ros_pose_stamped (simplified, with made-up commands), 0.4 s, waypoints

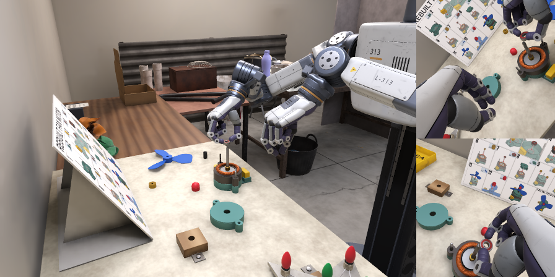R 590 -112 126, 2 35 -94, 100 0 2, 8, tips 18 30 107, 18 62 108, 7 44 64, -10 41 58, -22 41 52. L 528 46 162, 0 0 -100, -94 34 0, 4, tips 15 -38 124, 23 -56 125, 6 -56 125, -10 -40 66, -21 -40 59. Base. Camera 942 578 462, -36 -85 -38, -92 40 -2
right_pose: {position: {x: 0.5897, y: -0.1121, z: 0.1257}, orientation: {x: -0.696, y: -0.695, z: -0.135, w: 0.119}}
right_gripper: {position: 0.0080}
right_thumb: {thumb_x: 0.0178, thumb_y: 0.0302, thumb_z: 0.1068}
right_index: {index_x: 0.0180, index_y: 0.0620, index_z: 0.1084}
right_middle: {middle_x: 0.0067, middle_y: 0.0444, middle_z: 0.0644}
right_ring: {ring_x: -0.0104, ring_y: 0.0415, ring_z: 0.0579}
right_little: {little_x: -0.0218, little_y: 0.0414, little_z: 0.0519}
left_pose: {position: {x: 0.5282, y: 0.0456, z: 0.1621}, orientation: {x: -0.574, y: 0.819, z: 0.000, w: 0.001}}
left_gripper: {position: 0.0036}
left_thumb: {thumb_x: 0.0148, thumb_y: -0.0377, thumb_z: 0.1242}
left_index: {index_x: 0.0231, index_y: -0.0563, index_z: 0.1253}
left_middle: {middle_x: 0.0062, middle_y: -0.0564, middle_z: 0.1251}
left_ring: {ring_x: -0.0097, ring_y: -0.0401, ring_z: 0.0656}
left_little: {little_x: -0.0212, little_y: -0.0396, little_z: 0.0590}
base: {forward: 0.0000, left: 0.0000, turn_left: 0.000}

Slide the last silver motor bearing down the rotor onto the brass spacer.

right_pose: {position: {x: 0.5904, y: -0.1031, z: 0.1211}, orientation: {x: -0.695, y: -0.695, z: -0.141, w: 0.122}}
right_gripper: {position: 0.0000}
right_thumb: {thumb_x: 0.0176, thumb_y: 0.0333, thumb_z: 0.1047}
right_index: {index_x: 0.0189, index_y: 0.0565, index_z: 0.1060}
right_middle: {middle_x: 0.0067, middle_y: 0.0445, middle_z: 0.0645}
right_ring: {ring_x: -0.0106, ring_y: 0.0416, ring_z: 0.0578}
right_little: {little_x: -0.0213, little_y: 0.0410, little_z: 0.0520}
left_pose: {position: {x: 0.5281, y: 0.0457, z: 0.1621}, orientation: {x: -0.574, y: 0.819, z: 0.000, w: 0.001}}
left_gripper: {position: 0.0039}
left_thumb: {thumb_x: 0.0149, thumb_y: -0.0371, thumb_z: 0.1239}
left_index: {index_x: 0.0232, index_y: -0.0565, index_z: 0.1254}
left_middle: {middle_x: 0.0062, middle_y: -0.0567, middle_z: 0.1251}
left_ring: {ring_x: -0.0098, ring_y: -0.0402, ring_z: 0.0650}
left_little: {little_x: -0.0217, little_y: -0.0396, little_z: 0.0584}
base: {forward: 0.0001, left: 0.0000, turn_left: 0.000}
